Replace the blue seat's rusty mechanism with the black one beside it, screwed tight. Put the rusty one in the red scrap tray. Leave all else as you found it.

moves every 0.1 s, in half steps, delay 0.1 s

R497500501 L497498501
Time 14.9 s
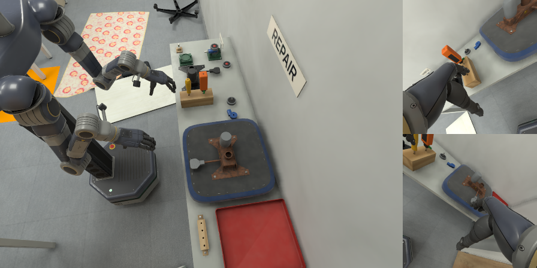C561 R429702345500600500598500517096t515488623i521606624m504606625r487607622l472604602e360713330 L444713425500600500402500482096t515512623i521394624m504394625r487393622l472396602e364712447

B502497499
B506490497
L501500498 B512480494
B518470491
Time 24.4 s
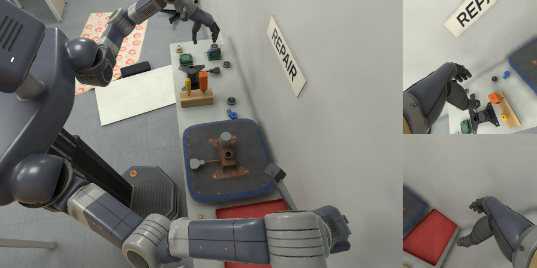C561 R554631259500600500597500525088t515496624i521599626m504599625r488599622l472599605e470628249 L498654446500600500402500482066t515494625i521413626m504412625r488412622l473412610e408643461

R496512499 L498512499e504508499
R496524499e501520503 L496524499e503524499
R498536499e503534505 L499536497e503536499
R498548499e501544503 L498546499e503546499
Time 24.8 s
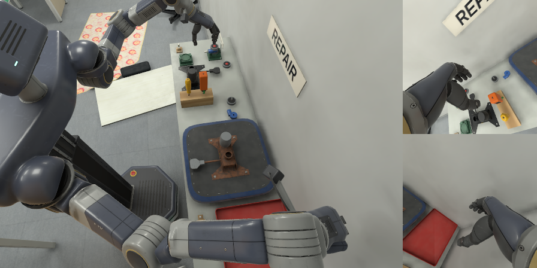C561 R554635259500600500597500525088t515496624i521599626m504599625r488599622l472599605e469633249 L498658446500600500402500482066t515494625i521413626m504412625r488412622l473412610e408648461

R498554499e502552501 L498552499e503552499
R496552499e502550501 L496552499e503550499
R496546499e501544503 L497546497e503546499
R494542498e501540504 L496540499e504542499
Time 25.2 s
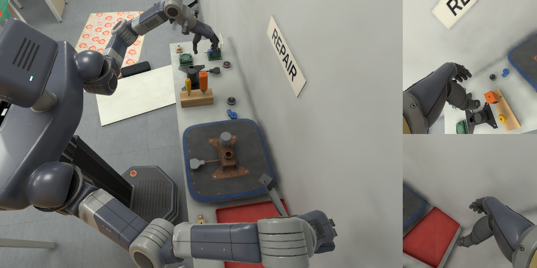C561 R554647259500600500597500525088t515496624i521599626m504599625r488599622l472599605e469645248 L498670446500600500402500482066t515494625i521413626m504412625r488412622l473412610e407659461

R496542499e501542504 L498540499e504542499
R496542499500500500500e501542504 L498542499e504544499
R498542499e501540504 L499542497e504544499
R498542499e501540504 L499542497e504542499
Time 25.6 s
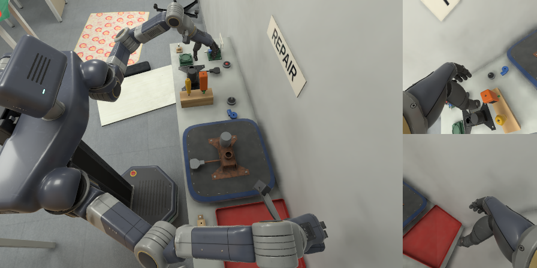C561 R554657259500600500597500525088t515496624i521599626m504599625r488599622l472599605e469655248 L498679446500600500402500482066t515494625i521413626m504412625r488412622l473412610e408669461

R496542499e501542503 L498540499e503542499
R496540499e501538503 L496538499e503540499
R496530499e502530507 L496530499e504534499
R496518499e501518509 L498518499e505524497
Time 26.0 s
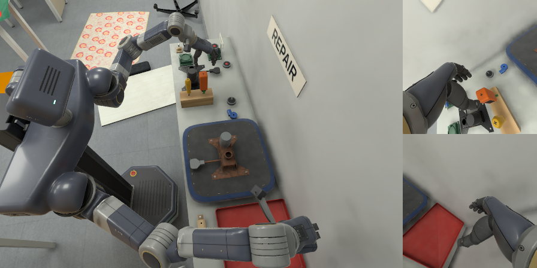C561 R554666259500600500597500525088t515496624i521599626m504599625r488599622l472599605e469663249 L498689446500600500402500482066t515494625i521413626m504412625r488412622l473412610e408678461

Re503504505
hold
hold
hold
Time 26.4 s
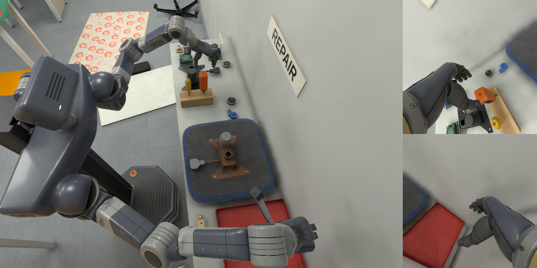C561 R554667259500600500597500525088t515496624i521599626m504599625r488599622l472599605e469664249 L498690446500600500402500482066t515494625i521413626m504412625r488412622l473412610e408678461

hold
hold
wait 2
L496512501
L493528502500502500500
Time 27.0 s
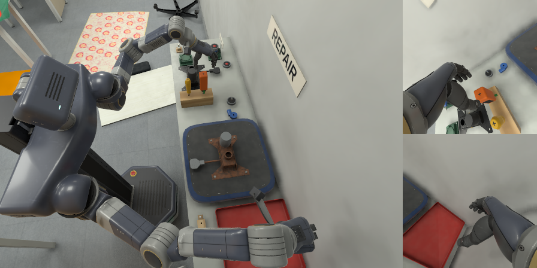C561 R554667259500600500597500525088t515496624i521599626m504599625r488599622l472599605e469664249 L498691446500600500402500482066t515494625i521413626m504412625r488412622l473412610e408679461

L491546503500506500500
L489560507500508500500t500498500i500502500m500504500r500504500l499501500
L490562505t500497500i500503500l499502500
L493558502501504498500r500504500l499501499e483536495
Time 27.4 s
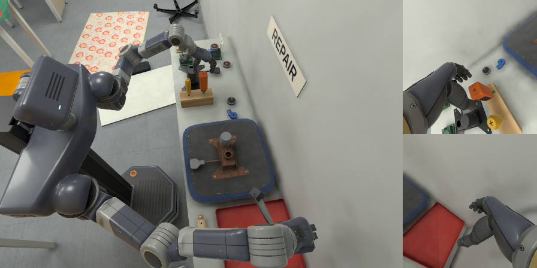C561 R554667259500600500597500525088t515496624i521599626m504599625r488599622l472599605e469664249 L497703448500600500401500486063t515492625i521414626m504415625r488415622l473416611e404689461

L496554501i500500499m500501500l500498499e483530495
L496548501t501487499i500506499m500504499
L498540499t500498500i500501500m500501500l499497498
L498530499t501488499i500508500m500504500l499497498
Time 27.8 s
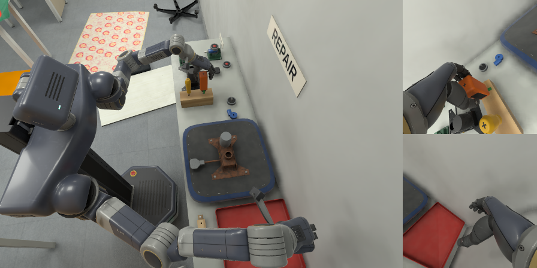C561 R554667259500600500597500525088t515496624i521599626m504599625r488599622l472599605e469664249 L496714448500600500401500487051t515484624i521418625m504418625r488416622l474418611e400695459

L498514499t500506500i500498500m500498500l499497498
L498502499l499496498
Li500496500l499496498
Lt500495500i500505500m500505500r500505500l499496498
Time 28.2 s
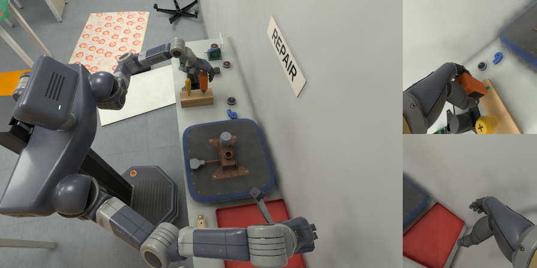C561 R554667259500600500597500525088t515496624i521599626m504599625r488599622l472599605e469664249 L496716448500600500401500487057t515489624i521417625m504417625r488416622l473418611e400697459

Lt500495500i500505500m500505500
Lt500495500i500505500r500505500l499497498
Lt500496500i500505500m500505500r500505500l499497498
Lt500496500i500505500r500505500l499497498
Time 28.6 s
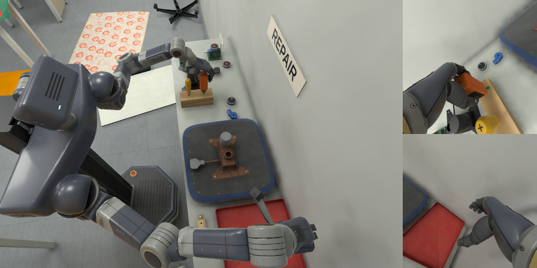C561 R554667259500600500597500525088t515496624i521599626m504599625r488599622l472599605e469664249 L496716448500600500401500487046t515483625i521423625m504422625r488422622l473418611e400697459

Lm500504500r500505500l499492498
Lt500496500i500504500m500504500r500505500
Lt500501500i500499500m500504500r500505500
Li500499500m500504500r500505500
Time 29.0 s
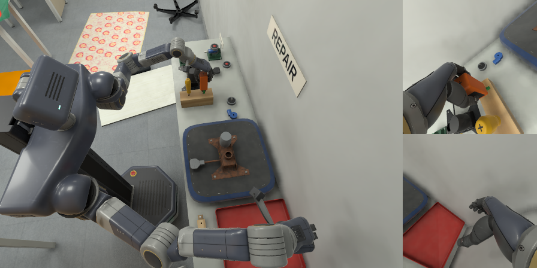C561 R554667259500600500597500525088t515496624i521599626m504599625r488599622l472599605e469664249 L496716448500600500401500487040t515481625i521426625m504427625r488428622l472411609e400697459

Lt500491499i500504500m500501500
Lt502474494i500513498m500504499
Lt503460486i499520495m500508497l500501500
Lt504461485i499521494m500511496
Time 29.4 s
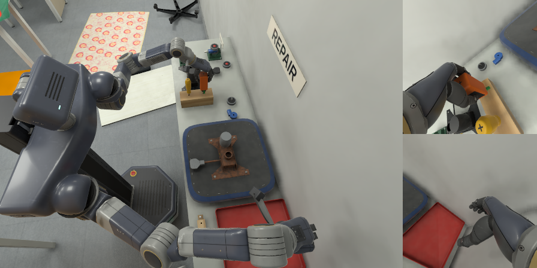C561 R554667259500600500597500525088t515496624i521599626m504599625r488599622l472599605e469664249 L496716448500600500401500487036t515478624i521427626m504426625r488432622l472410609e400697459

Lt504461485i499524493m500514496r500502500l500502500
Ll500502501
Ll500503501
Lt504463485
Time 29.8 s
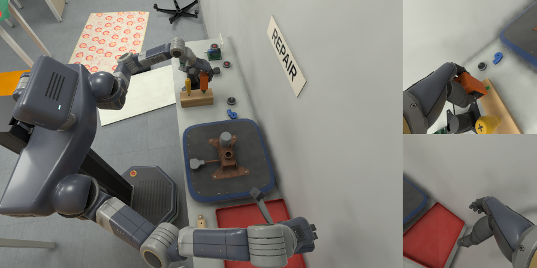C561 R554667259500600500597500525088t515496624i521599626m504599625r488599622l472599605e469664249 L496716448500600500401500487036t515477624i521426626m504426626r488433622l472413610e400697459

L498488499l501500500
L498470499
L499450497
L497432497
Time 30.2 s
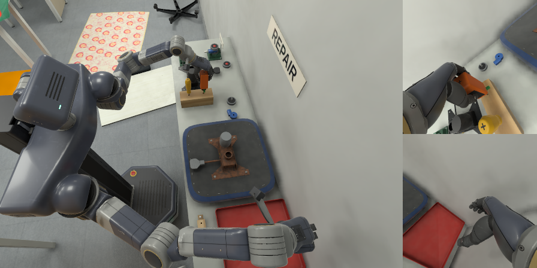C561 R554667259500600500597500525088t515496624i521599626m504599625r488599622l472599605e469664249 L497711448500600500401500487036t516477624i521426626m504426626r488433622l473413610e401694460

L497428497e516452509
L499432497t503463485m501515495l500499500e517452507
L500444494e518466504
L499458485500504500500e514474502
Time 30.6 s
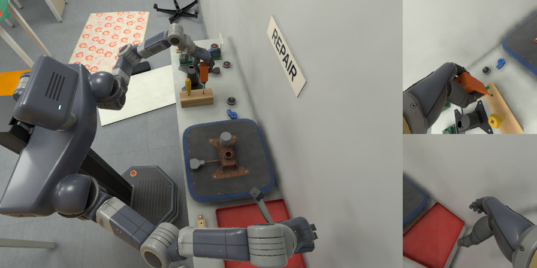C561 R554667259500600500597500525088t515496624i521599626m504599625r488599622l472599605e469664249 L497697448500600500401500488036t516477624i521426626m504426626r488433622l473412610e404685461

L501468465500508500500
L506470435500512500500
L509476413500514500500
L511484401500514500500e546480494
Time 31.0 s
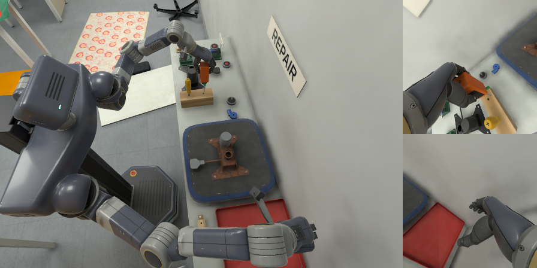C561 R554667259500600500597500525088t515496624i521599626m504599625r488599622l472599605e469664249 L498691435500600500400500496036t516477624i521426626m504426626r488433622l473412610e410681461

L512490395500514500500e551482491
L512492395498516499500e554480488
L510492394498516499500
L510492394500514500500
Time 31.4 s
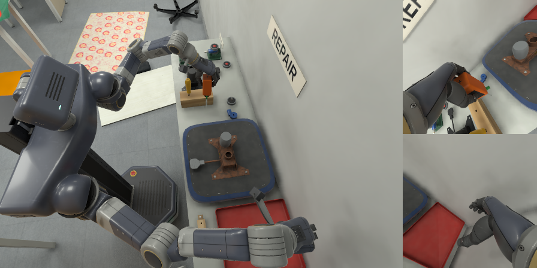C561 R554667259500600500597500525088t515496624i521599626m504599625r488599622l472599605e469664249 L501690412500600500400500508036t515477624i521426626m504426626r488433622l473412610e422676458

L510492394500514500500e570478472
L510492394498514499500e567476469
L510494394498514499500e568478463
L512500397501514498500e568480458
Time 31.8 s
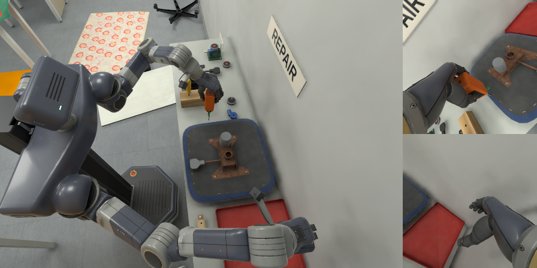C561 R554667259500600500597500525088t515496624i521599626m504599625r488599622l472599605e469664249 L504689388500600499402500518036t515477624i521426626m504426626r488433622l473412610e437671451

L509508411501514498500e556492463
L505518430498514499500e541502469
L503524457498510499500
L500526481
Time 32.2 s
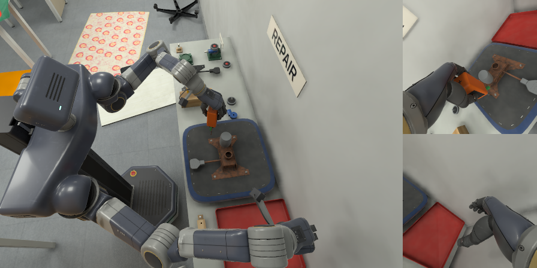C561 R554668259500600500597500525088t515496624i521599626m504599625r488599622l472599605e469664249 L506694372500600500404500528036t515477624i521426626m504426626r488433622l473412610e446671445

L497522495498502499500
L496516501
L497510501
L498506499
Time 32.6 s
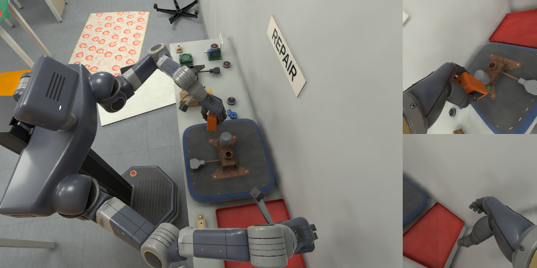C561 R554667259500600500597500525088t515496624i521599626m504599625r488599622l472599605e469664249 L506698371500600499404501528036t515477624i521426626m504426626r488433622l473412610e446674445

L498502499
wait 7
L497498501
hold
hold
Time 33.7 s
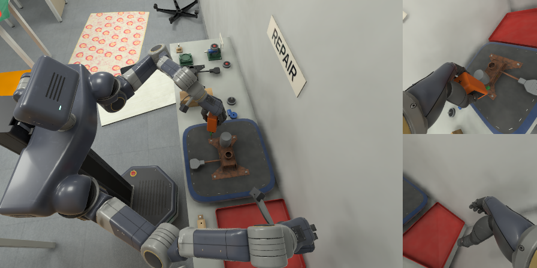C561 R554667259500600500597500525088t515496624i521599626m504599625r488599622l472599605e469664249 L506699372500600499404501529036t515477624i521426626m504426626r488433622l473412610e446674445

hold
L496502501
L496506499t503464486
L496508499
L496508499
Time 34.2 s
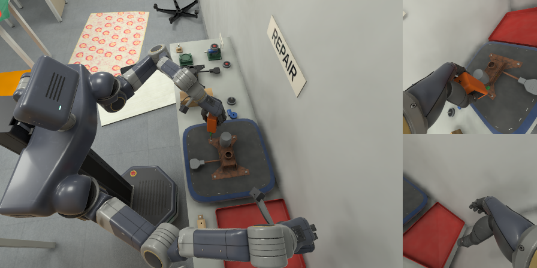C561 R554667259500600500597500525088t515496624i521599626m504599625r488599622l472599605e469664249 L506701371500600499404501529036t515477624i521426626m504426626r488433622l473412610e446675446

L497508501
L497508501
L497512501
L497516501
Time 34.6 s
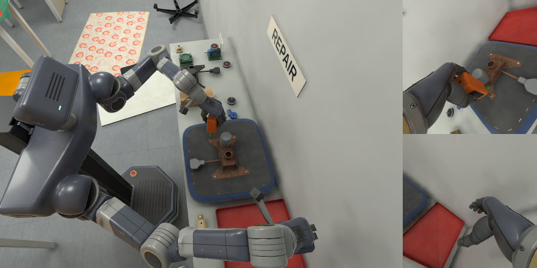C561 R554667259500600500597500525088t515496624i521599626m504599625r488599622l472599605e469664249 L506702371501600498404501528036t515477624i521426626m504426625r488433622l473412610e445677446

L497518501
hold
L497516501501500503500
Lt504462484i500524493m500513496
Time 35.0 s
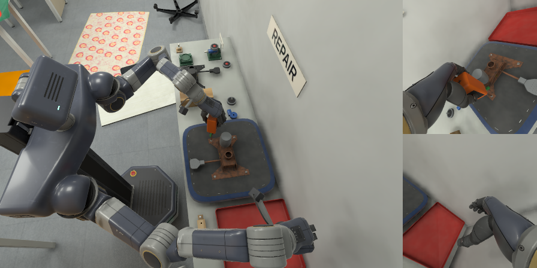C561 R554667259500600500597500525088t515496624i521599626m504599625r488599622l472599605e469664249 L506702371502600499404502529036t515477624i521426626m504426625r488433622l473412610e445677446

hold
hold
hold
hold
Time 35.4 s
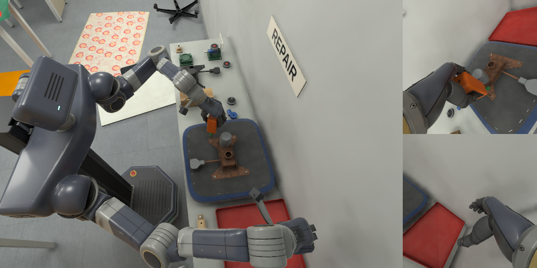C561 R554667259500600500597500525088t515496624i521599626m504599625r488599622l472599605e469664249 L506702371502600499404502529036t513476623i522426626m504425625r488433622l473412610e445677446

hold
hold
hold
hold
